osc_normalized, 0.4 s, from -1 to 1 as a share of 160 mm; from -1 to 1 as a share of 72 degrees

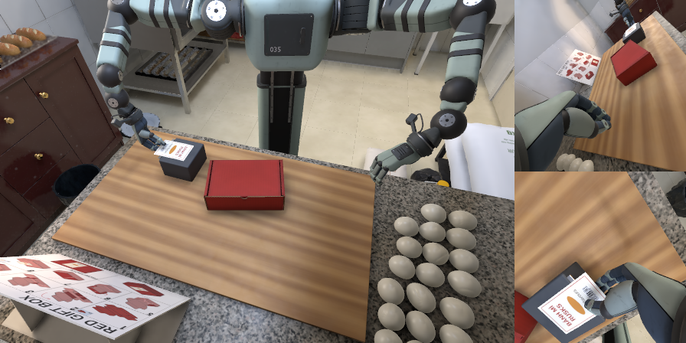R 302 -427 840, 27 87 -42, -12 -41 -91, 19, tips 13 23 105, 18 53 105, 3 56 105, -11 54 102. L 515 225 928, -2 -16 -99, -35 93 -15, 0, tips 12 -37 104, 18 -45 105, 3 -41 105, -10 -42 102. Base. Camera 1022 -69 1514, -67 -3 -75, -2 100 -2

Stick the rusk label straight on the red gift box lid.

[0.000, 0.000, 0.000, 0.000, 0.000, 0.000, 0.86, 0.001, 0.033, 0.000, 0.000, -0.043, 0.001, 0.000, -0.030, 0.000, 0.000, -0.037, 0.000, 0.000, 0.000, 0.000, 0.000, 0.000, 0.000, 1.00, 0.000, 0.000, 0.000, 0.000, 0.000, 0.000, 0.000, 0.000, 0.000, 0.000, 0.000, 0.000, 0.000, 0.000, 0.000]
